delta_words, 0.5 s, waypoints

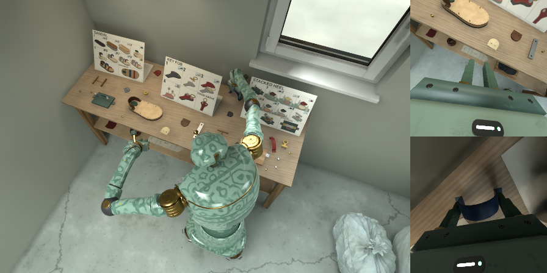R 207 1539 1199, 7 100 6, 70 0 -72, 80. L -380 1416 750, 7 71 70, 99 2 -13, 21. Base. Camera 1589, -1 88 48, 100 1 0

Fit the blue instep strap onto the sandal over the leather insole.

R left 76 up 44 near 178 tipaway 0 close 10 L right 0 tipaway 0 B500500500
